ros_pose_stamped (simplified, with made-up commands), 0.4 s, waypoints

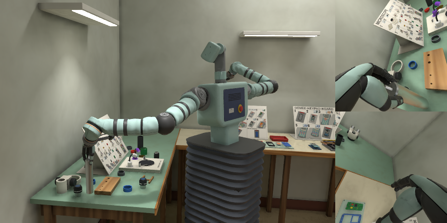R 302 -476 425, 0 0 -100, 100 6 0, 81, tips 13 -10 103, 18 89 104, 3 90 105. L 240 717 184, 0 0 -100, -99 15 0, 24, tips 12 -21 105, 20 -57 105, 5 -57 105. Base. Camera -829 1377 631, 66 -73 -17, -74 -67 2
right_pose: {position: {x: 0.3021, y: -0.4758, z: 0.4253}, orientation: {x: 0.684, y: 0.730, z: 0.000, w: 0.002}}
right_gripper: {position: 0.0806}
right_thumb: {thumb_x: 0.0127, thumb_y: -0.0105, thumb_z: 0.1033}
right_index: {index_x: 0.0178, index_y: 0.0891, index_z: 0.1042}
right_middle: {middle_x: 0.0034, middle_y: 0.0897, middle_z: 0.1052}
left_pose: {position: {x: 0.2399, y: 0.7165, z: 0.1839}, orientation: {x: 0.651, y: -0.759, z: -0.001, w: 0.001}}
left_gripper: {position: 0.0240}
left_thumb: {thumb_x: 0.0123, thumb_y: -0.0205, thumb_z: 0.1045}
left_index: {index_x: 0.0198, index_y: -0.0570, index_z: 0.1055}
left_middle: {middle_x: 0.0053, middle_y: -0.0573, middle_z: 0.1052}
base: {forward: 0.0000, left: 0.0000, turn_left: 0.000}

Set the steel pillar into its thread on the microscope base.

right_pose: {position: {x: 0.3026, y: -0.4759, z: 0.4251}, orientation: {x: 0.684, y: 0.730, z: 0.001, w: 0.002}}
right_thumb: {thumb_x: 0.0126, thumb_y: -0.0103, thumb_z: 0.1033}
right_index: {index_x: 0.0178, index_y: 0.0890, index_z: 0.1043}
right_middle: {middle_x: 0.0034, middle_y: 0.0896, middle_z: 0.1053}
left_pose: {position: {x: 0.3351, y: 0.6209, z: 0.2240}, orientation: {x: 0.569, y: -0.823, z: -0.001, w: 0.002}}
left_gripper: {position: 0.0089}
left_thumb: {thumb_x: 0.0154, thumb_y: -0.0471, thumb_z: 0.0948}
left_index: {index_x: 0.0176, index_y: -0.0411, index_z: 0.1005}
left_middle: {middle_x: 0.0049, middle_y: -0.0436, middle_z: 0.1000}
base: {forward: 0.0000, left: -0.0001, turn_left: 0.000}
